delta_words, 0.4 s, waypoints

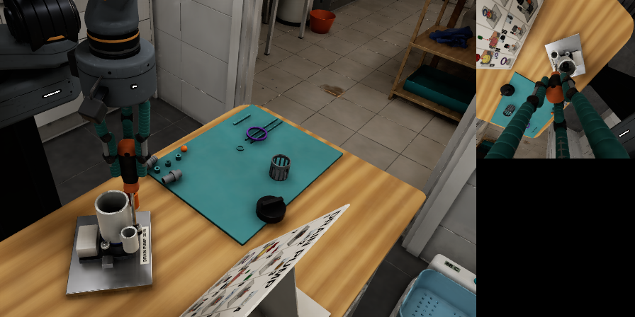R -140 439 477, 0 100 -2, -81 -1 -58, 31. Base. Camera 672, 5 65 75, 100 -8 0

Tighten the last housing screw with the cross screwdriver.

R up 7 ccw 17 close 12
